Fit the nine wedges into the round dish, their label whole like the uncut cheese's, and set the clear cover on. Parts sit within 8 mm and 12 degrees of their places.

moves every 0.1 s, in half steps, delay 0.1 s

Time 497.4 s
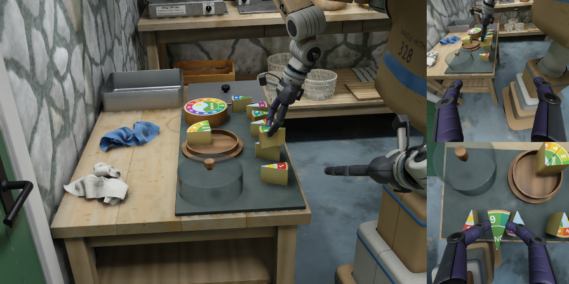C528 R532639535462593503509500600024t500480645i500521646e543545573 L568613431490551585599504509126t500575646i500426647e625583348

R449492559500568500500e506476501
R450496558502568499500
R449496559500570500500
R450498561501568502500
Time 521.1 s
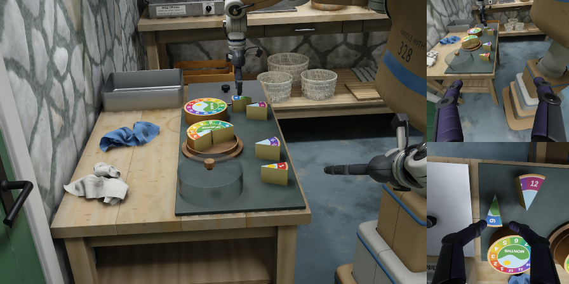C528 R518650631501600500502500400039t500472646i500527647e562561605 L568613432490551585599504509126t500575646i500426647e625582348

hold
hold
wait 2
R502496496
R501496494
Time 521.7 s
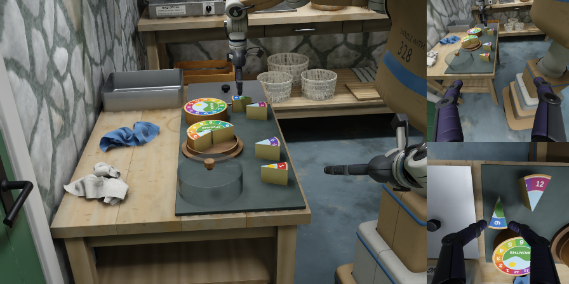C528 R518651632500600500501500400039t500472646i500527647e562561605 L568613432490551585599504509126t500575646i500426647e625582348

R500496493
hold
hold
hold
R504512499
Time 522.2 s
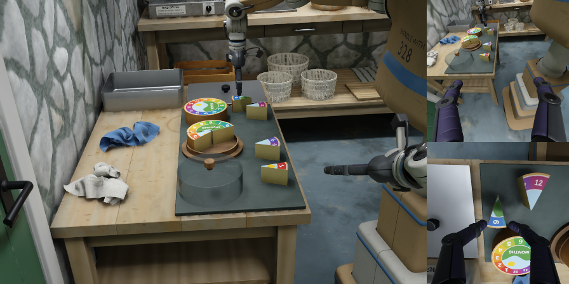C528 R518651631500600500501500400039t500472646i500527647e562561605 L568613432490551585599504509126t500575646i500426647e625582348

R506528501500500503500
R506534501
R504530499t500505500i500495500
R503518498
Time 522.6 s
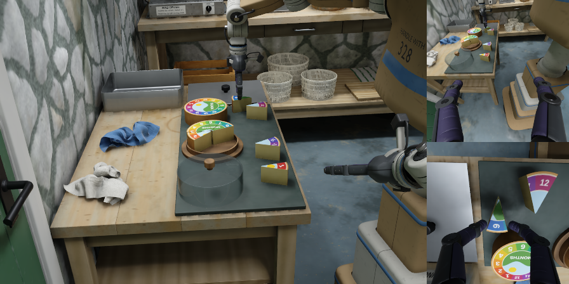C528 R518656632500600500501500400039t500472646i500527647e561565604 L568613432490551585599504509126t500575646i500426647e625582348

R503508498t500505500i500495500
Rt500505500i500495500
Rt500502499i500496499
Rt500505498i500492497
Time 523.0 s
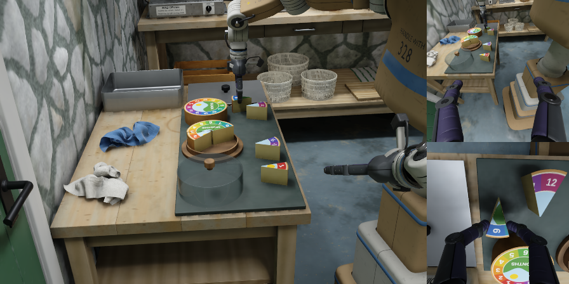C528 R518659632499600500501500400028t500478646i500522646e561566604 L568613432490551585599504509126t500575646i500426647e625582348

Rt500504499i500493498
R503492498t500505499i500493498
R503472498i500493498
R503446498t500505498i500492498
R502416496500496500500
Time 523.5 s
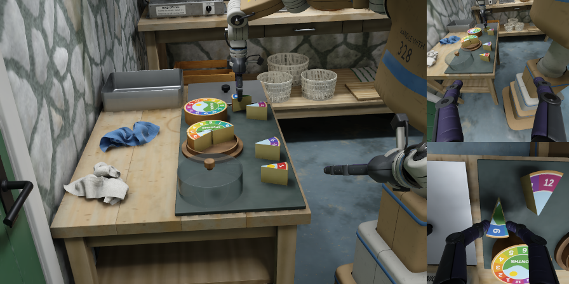C528 R518654632499600500501500400027t500478646i500521646e562563606 L568613432490551585599504509126t500575646i500426647e625582348

R503402490500490500500t500506498i500491497
R500420476500470500500t500507498i500490497e513450511
R497454458500448500500t500508498i500488497e511462505
R495478449502436499500i500487496e504476499
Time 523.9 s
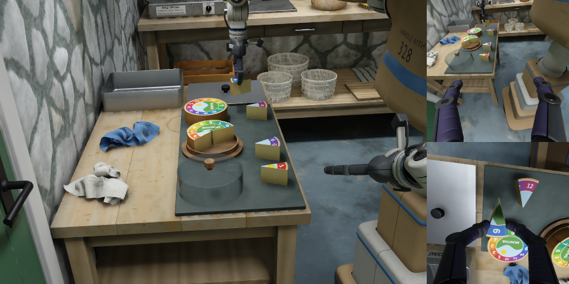C528 R517639628499600500521500402026t500479645i500521646e566553609 L568613432490551585599504509126t500575646i500426647e625582348

R494490447500432500500t500508498
R494496450499434498500t500509497
R494496450500434500500
R493496449500432500500
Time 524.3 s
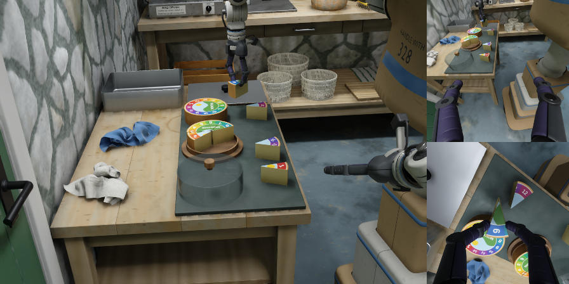C528 R516639619500600500559500419025t500479646i500521646e566551609 L568613432490551585599504509126t500575646i500426647e625583348

R495496449498434501500
R495496449497436500500
R494496450500436500500
R493496449500434500500
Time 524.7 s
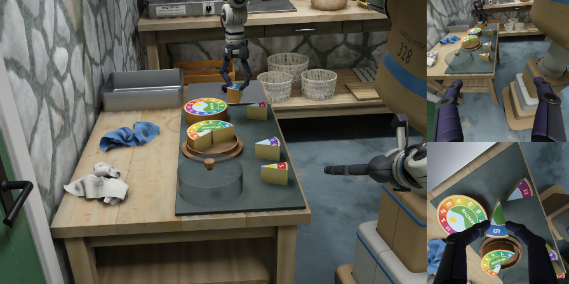C528 R514639607500600499592500460025t500479646i500521646e565550607 L568613432490551585599504509126t500575646i500426647e625583348

R494496450500434500500
R494496450498434501500
R494496450498434501500
R495496449500432500500
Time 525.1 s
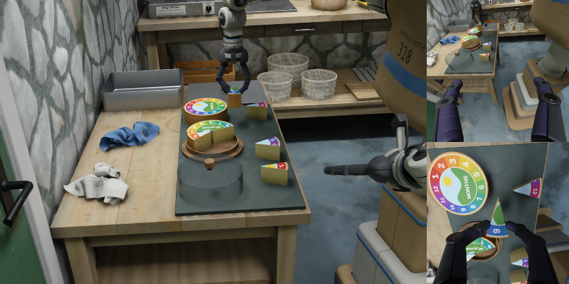C528 R513639598500600499600500501025t500479646i500521646e563549605 L568613431490551585599504509126t500575646i500426647e625583348

R494496450500434500500
R494494450498434501500
R494496450498434501500
R494496450500432500500
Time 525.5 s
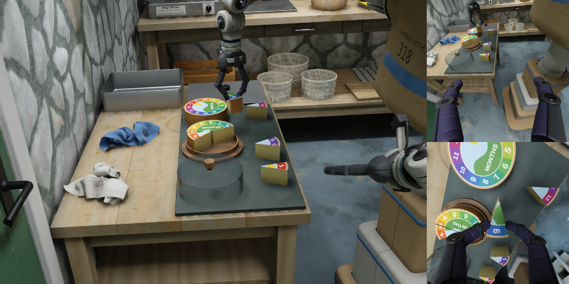C528 R511639588500600499588500547025t500479646i500521646e559547602 L568613431490551585599504509126t500575646i500426647e625583348

R494496450500434500500e476500473
R494496450500434500500e477504475
R494496450498434501500
R494498450498434501500
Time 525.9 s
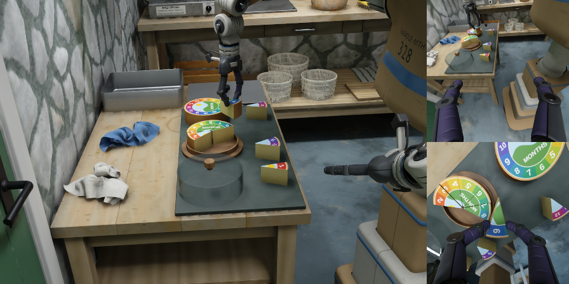C528 R509639577500600500552500585025t500479646i500521646e554546596 L568613431490551585599504509126t500575646i500426647e625582348

R495496452500434500500
R494496450500434500500
R495498452500436500500e477502465
R496506461500446500500e481514474
